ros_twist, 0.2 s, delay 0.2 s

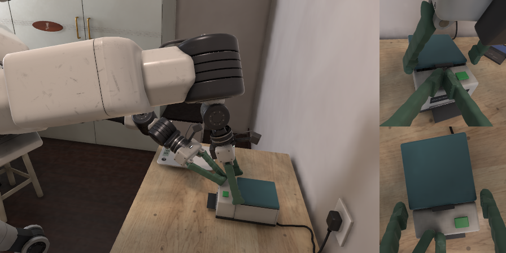R 661 -393 871, 26 -27 -93, -71 -71 0, 124. L 642 -344 871, 35 -86 -38, -93 -38 0, 0. Camera 94 -842 1419, 56 69 -45, 80 -60 6

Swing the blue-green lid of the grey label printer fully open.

right_twist: {linear: {x: 0.001, y: -0.001, z: -0.003}, angular: {x: 0.00, y: 0.00, z: 0.00}}
right_gripper: {position: 0.124}
left_twist: {linear: {x: 0.000, y: 0.000, z: -0.004}, angular: {x: 0.00, y: 0.00, z: 0.00}}
left_gripper: {position: 0.000}
